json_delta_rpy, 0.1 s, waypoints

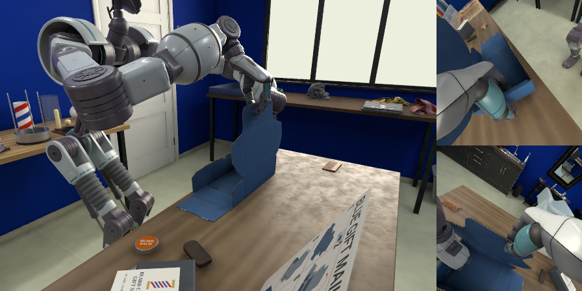R 713 -146 280, -1 1 -100, 95 -30 -1, 0, tips 20 48 154, 27 66 155, 5 67 154. L 703 6 33, 6 19 -98, 28 94 20, 50, tips 22 -26 153, 30 -93 155, 6 -100 154. Base. Camera 853 -1024 461, -27 90 -33, 96 29 1

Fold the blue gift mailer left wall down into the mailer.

{"right": {"position": {"x": -0.4, "y": -0.1, "z": -0.5}, "rotation": {"roll": 0.0, "pitch": 0.0, "yaw": 0.2}, "thumb": {"thumb_x": 4.3, "thumb_y": 26.8, "thumb_z": -10.9}, "index": {"index_x": 1.1, "index_y": -18.3, "index_z": -7.7}, "middle": {"middle_x": 0.4, "middle_y": -4.2, "middle_z": -2.0}}, "left": {"position": {"x": 0.2, "y": 0.3, "z": -0.3}, "rotation": {"roll": -0.2, "pitch": -0.1, "yaw": 0.0}, "grip": 0.37, "thumb": {"thumb_x": 0.0, "thumb_y": -2.2, "thumb_z": 0.0}, "index": {"index_x": 0.0, "index_y": 4.0, "index_z": 0.0}, "middle": {"middle_x": 0.0, "middle_y": 3.0, "middle_z": 0.0}}, "base": {"forward": -0.1, "left": 0.4, "turn_left": 0.0}}
